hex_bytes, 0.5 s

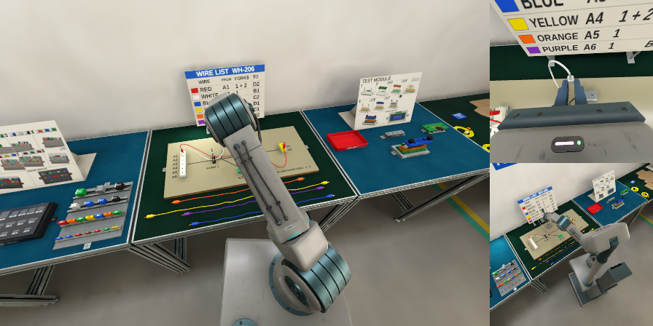R -118 611 752, -18 77 62, 96 2 26, 11. Base. Camera 1605, 0 78 62, 100 0 0

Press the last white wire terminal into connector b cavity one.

5CA91291A76F863860F24800800800
